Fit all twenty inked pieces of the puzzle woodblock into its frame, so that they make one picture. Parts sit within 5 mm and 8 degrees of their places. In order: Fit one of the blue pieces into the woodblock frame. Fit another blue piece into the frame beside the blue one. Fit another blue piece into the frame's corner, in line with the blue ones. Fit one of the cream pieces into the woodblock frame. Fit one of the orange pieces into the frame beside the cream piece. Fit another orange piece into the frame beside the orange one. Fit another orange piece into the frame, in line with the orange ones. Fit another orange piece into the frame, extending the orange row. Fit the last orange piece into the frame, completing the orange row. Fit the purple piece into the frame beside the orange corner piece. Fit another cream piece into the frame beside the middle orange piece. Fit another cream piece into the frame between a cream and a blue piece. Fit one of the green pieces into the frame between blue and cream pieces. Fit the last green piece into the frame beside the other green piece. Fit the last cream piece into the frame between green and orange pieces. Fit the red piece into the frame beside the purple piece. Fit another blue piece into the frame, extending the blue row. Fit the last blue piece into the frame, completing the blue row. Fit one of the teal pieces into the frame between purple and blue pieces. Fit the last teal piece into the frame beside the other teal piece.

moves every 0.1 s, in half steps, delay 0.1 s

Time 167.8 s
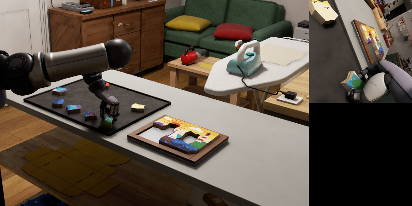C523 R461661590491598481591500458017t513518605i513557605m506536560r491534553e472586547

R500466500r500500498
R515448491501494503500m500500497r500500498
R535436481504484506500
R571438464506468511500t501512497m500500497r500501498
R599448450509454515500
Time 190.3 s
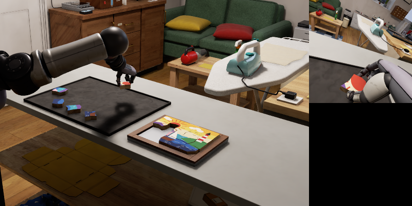C523 R475646644482593532590503543023t513514604i513560605m506537553r491536547e470579549

R590496363493460501500
R589502365494460499500
R588506366494458499500e473658394
R588510368494462499500e465626425
R586510372492466499500e466586448
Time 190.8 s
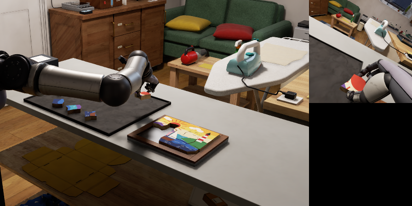C523 R494645615474594522574505567023t513514604i513560605m506537553r491536547e472607516

R580510380494472499500
R573510390495476498500
R565512404495480498500
R555514417496484498500
R545516433496488498500
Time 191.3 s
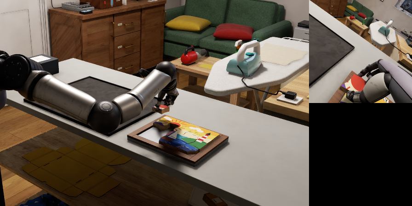C523 R511648590470595513558507581023t513514604i513560605m506537553r491536547e466620508

R535520446498490499500
R525522463
R514522478498496499500
R507516490
hold
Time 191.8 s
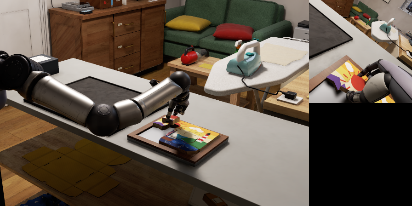C523 R518652579470595510553508585023t513514604i513560605m506537553r491536547e465621507

hold
hold
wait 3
R497498503
hold
hold
